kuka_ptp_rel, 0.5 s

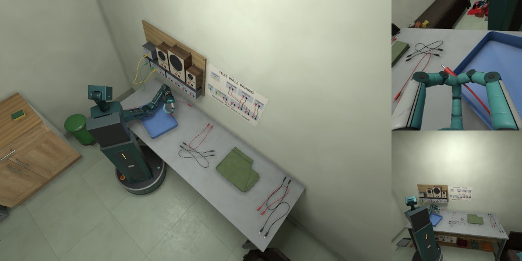R joints 60 49 72 -103 -108 -153, 112 -439 134, -81 21 -55, 58 45 -68, 1, tips 0 -6 134, 8 5 138, -9 5 137. Torso joints 426. Base. Camera -979 -355 1620, 50 -14 -86, -29 -96 0

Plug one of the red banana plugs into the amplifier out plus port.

PTP_REL {A1 2.59, A2 2.57, A3 30.50, A4 -6.08, A5 0.60, A6 -13.38}
GRIP(5.0)
SET_thumb({thumb_x 0.0, thumb_y 2.3, thumb_z -1.4})
SET_index({index_x -2.4, index_y -1.5, index_z -2.8})
SET_middle({middle_x 4.2, middle_y -2.1, middle_z -4.6})
